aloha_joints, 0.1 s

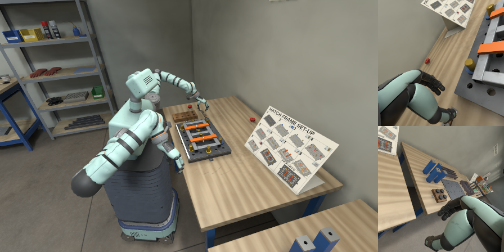R joints 157 118 -104 138 -145 138 -151, 363 -378 240, 0 0 -100, 76 -65 1, 45, tips 13 10 104, 18 68 105, 3 68 105. L joints 89 121 -85 127 98 -44 38, 445 409 75, 1 -1 -100, -99 12 -1, 39, tips 13 -14 104, 18 -65 105, 4 -66 105. Torso joints 161. Base. Camera 494 -887 762, -11 83 -54, 99 9 -5
[1.548, 2.107, -1.488, 2.209, 1.709, -0.775, 0.666, 0.49, 0.013, -0.014, 0.104, 0.018, -0.065, 0.105, 0.004, -0.066, 0.105, 2.735, 2.063, -1.819, 2.402, -2.539, 2.406, -2.631, 0.56, 0.013, 0.010, 0.104, 0.018, 0.068, 0.105, 0.003, 0.068, 0.105, 0.161, 0.000, 0.000, 0.000]

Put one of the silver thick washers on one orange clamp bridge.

[1.563, 2.132, -1.595, 2.116, 1.624, -0.754, 0.770, 0.49, 0.012, -0.014, 0.104, 0.017, -0.065, 0.105, 0.004, -0.066, 0.105, 2.733, 2.062, -1.824, 2.403, -2.537, 2.401, -2.626, 0.56, 0.013, 0.010, 0.104, 0.018, 0.068, 0.105, 0.003, 0.069, 0.105, 0.162, 0.000, 0.000, 0.000]
